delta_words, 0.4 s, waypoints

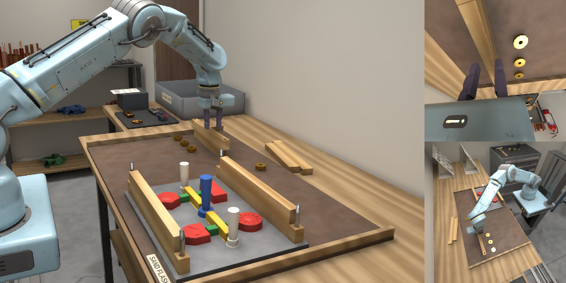R -8 355 1214, -1 100 0, -91 0 -41, 28. Base. Camera 445, 0 32 95, 100 -1 0

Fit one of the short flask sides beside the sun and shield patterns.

R right 2 down 49 away 2 B500500500
